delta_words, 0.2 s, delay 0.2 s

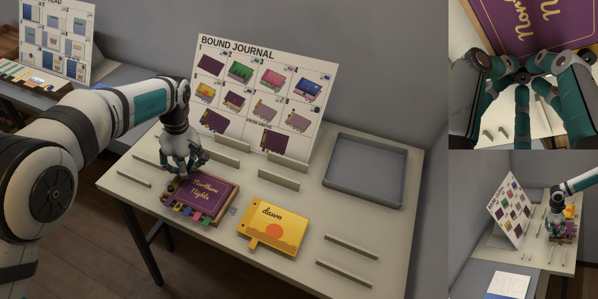R -131 651 563, 0 100 0, -98 0 19, 24, tips 0 -20 146, 18 -7 146, 8 17 145, -13 15 146, -16 -11 145. Base. Camera 703, -2 72 70, 100 3 0

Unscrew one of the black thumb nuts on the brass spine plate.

R down 1 cw 48 open 3t500500500i502499501m504500501r500501501l497503501 B500500500
